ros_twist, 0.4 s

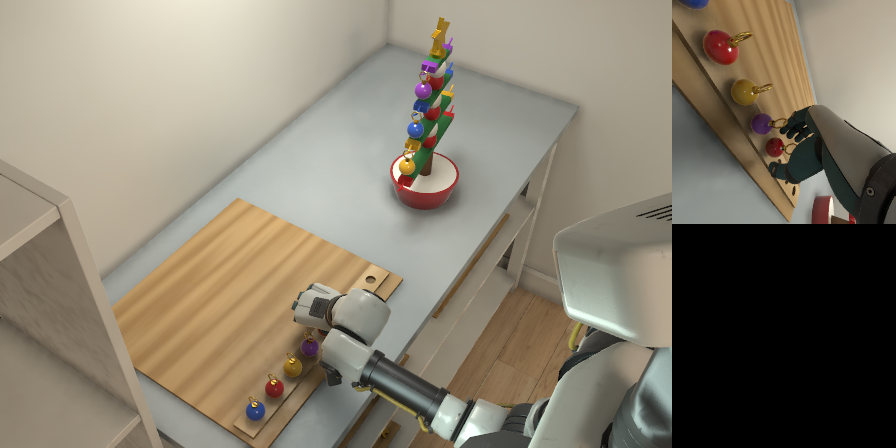R 494 -333 46, 7 -50 -87, 99 15 -1, 48, tips 15 15 124, 21 78 125, 4 79 126, -12 79 122, -27 81 109. Base. Camera 62 316 1074, 38 -60 -70, -85 -53 0

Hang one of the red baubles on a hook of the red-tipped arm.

twist: {linear: {x: 0.002, y: 0.001, z: -0.024}, angular: {x: 0.00, y: 0.00, z: 0.00}}
gripper: {position: 0.048}
thumb: {thumb_x: 0.000, thumb_y: 0.000, thumb_z: 0.000}
index: {index_x: 0.000, index_y: 0.000, index_z: 0.000}
middle: {middle_x: 0.000, middle_y: 0.000, middle_z: 0.000}
ring: {ring_x: 0.000, ring_y: 0.000, ring_z: 0.000}
little: {little_x: 0.000, little_y: 0.000, little_z: 0.000}
cmd_vel: {linear: {x: 0.000, y: 0.000}, angular: {z: 0.000}}
